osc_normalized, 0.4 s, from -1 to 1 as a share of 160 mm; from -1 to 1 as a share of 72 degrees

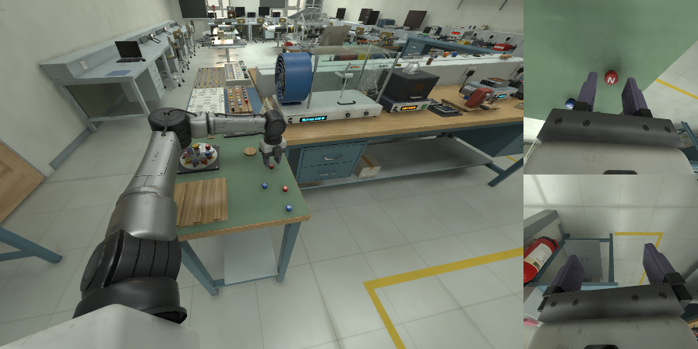R 363 -514 236, 0 0 -100, 0 100 0, 94. L 428 586 36, 0 0 -100, 100 7 0, 41. Base. Head 69 45. Camera 189 76 510, 25 67 -70, 93 -36 0

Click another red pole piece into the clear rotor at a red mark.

[0.000, 0.000, 0.000, 0.000, 0.000, 0.000, -1.00, 0.002, 0.003, -0.040, 0.000, 0.000, 0.000, 0.12, 0.000, 0.000, 0.000, 0.000, 0.000]
